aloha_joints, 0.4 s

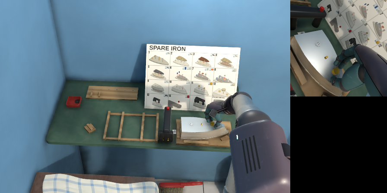R joints 37 7 -14 114 42 36 -66, 390 -274 921, 0 0 -100, 97 -24 -1, 26, tips 15 26 125, 24 67 126, 6 68 126, -10 40 66, -21 39 59. Torso joints 545. Base. Camera -202 623 2014, 56 -48 -67, -66 -75 0
[0.651, 0.117, -0.246, 1.997, 0.727, 0.620, -1.159, 0.27, 0.015, 0.026, 0.125, 0.024, 0.067, 0.126, 0.006, 0.068, 0.126, -0.010, 0.040, 0.066, -0.021, 0.039, 0.059, 0.545, 0.000, 0.000, 0.000]

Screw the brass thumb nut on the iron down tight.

[0.826, 0.376, -0.168, 1.670, 0.744, 1.281, -1.975, 0.28, 0.015, 0.026, 0.124, 0.024, 0.068, 0.126, 0.006, 0.068, 0.125, -0.010, 0.041, 0.066, -0.021, 0.039, 0.059, 0.545, 0.000, 0.000, 0.000]
